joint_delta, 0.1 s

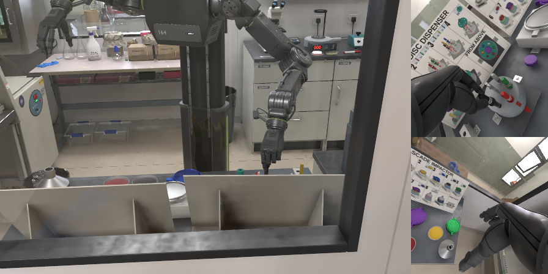R joints 120 54 -109 115 75 -69 64, 531 -202 464, 0 0 -100, 100 0 0, 81, tips 13 -10 103, 18 89 104, 3 90 105, -11 90 102, -24 88 86. L joints -15 47 5 96 46 -46 1, 432 441 113, 0 0 -100, -100 0 0, 1, tips 13 -30 104, 14 -49 105, 6 -38 53, -9 -35 47, -18 -35 43. Torso joints 891. Base. Camera 1489 696 718, -83 -36 -42, -39 92 -3

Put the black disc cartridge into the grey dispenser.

L492494503493505525488499t501488497i501510496m500500500r500501501l500500500
